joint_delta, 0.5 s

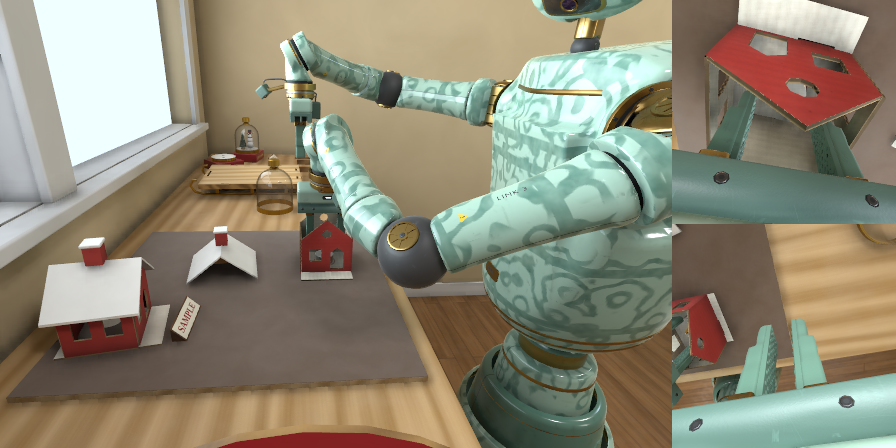R joints 102 40 -78 85 139 -131 -95, 552 -235 204, 0 1 -100, 15 -99 -1, 15. L joints 68 -1 -59 84 104 -135 37, 481 -57 61, 2 -12 -99, 99 14 0, 47. Torso joints 285. Base. Camera 445 644 382, 2 -93 -38, -100 -3 3

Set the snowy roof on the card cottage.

R412352575473210653450500 L670616459632775452648500 B500500500
